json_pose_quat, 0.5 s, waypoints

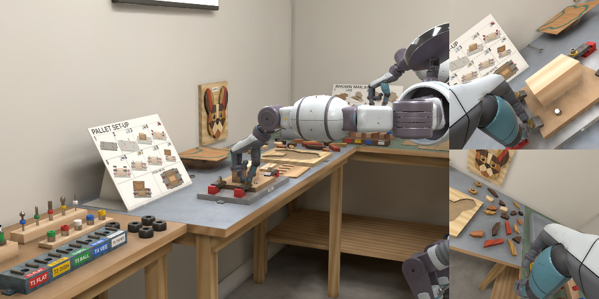R 569 -333 224, -1 0 -100, 100 -1 -1, 14, tips 22 34 153, 23 82 155, 8 55 93. L 499 762 74, 1 0 -100, -99 -17 -1, 0, tips 21 -46 153, 24 -72 154, 9 -54 89. Base. Camera -806 2355 555, 65 -74 -18, -75 -66 -1
{"right": {"position": [0.569, -0.333, 0.224], "rotation": [0.002, -0.709, -0.705, 0.002], "gripper": 0.014, "thumb": [0.022, 0.034, 0.153], "index": [0.023, 0.082, 0.155], "middle": [0.008, 0.055, 0.093]}, "left": {"position": [0.499, 0.762, 0.074], "rotation": [0.003, -0.764, 0.645, -0.003], "gripper": 0.000, "thumb": [0.021, -0.046, 0.153], "index": [0.024, -0.072, 0.154], "middle": [0.009, -0.054, 0.089]}, "base": [0.000, 0.000, 0.000]}

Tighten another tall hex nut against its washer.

{"right": {"position": [0.569, -0.332, 0.224], "thumb": [0.021, 0.034, 0.153], "index": [0.023, 0.082, 0.154], "middle": [0.008, 0.055, 0.092]}, "left": {"position": [0.500, 0.761, 0.075], "rotation": [0.006, -0.633, 0.774, 0.001], "thumb": [0.025, -0.081, 0.137], "index": [0.031, -0.037, 0.137], "middle": [0.009, -0.054, 0.081]}, "base": [0.000, 0.000, 0.001]}
